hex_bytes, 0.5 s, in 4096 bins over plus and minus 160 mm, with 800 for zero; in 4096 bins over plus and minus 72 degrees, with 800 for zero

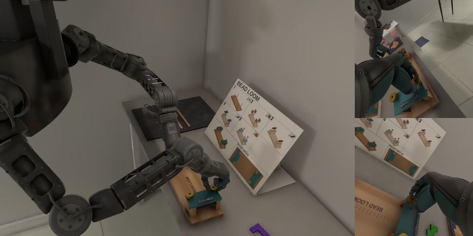R 128 768 719, 0 100 0, 96 0 28, 18, tips 13 28 124, 24 61 125, 5 61 126, -10 40 60. L -26 768 874, 0 100 2, -29 -2 96, 18, tips 15 -28 124, 24 -61 126, 6 -62 125, -10 -42 58. Base. Camera 866, 0 56 83, 100 0 0

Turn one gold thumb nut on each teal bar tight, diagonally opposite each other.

7F77FF7FE7F0807D75F938008008008008008008008008008008127D88047FD7F8808801D7CF748008008008008008008008008008007F97ED800800800
